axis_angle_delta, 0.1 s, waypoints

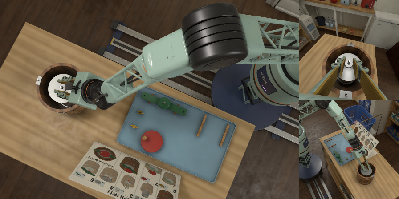R 971 -277 206, 52 -42 -74, -63 -78 0, 31. Base. Camera 738 70 1506, -6 -13 -99, -93 37 1

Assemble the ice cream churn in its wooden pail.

position: 0.0 0.0 -0.1; rotation: 0.60 0.79 0.12 0.1; gripper: 5.5
base: 0.0 0.0 0.0
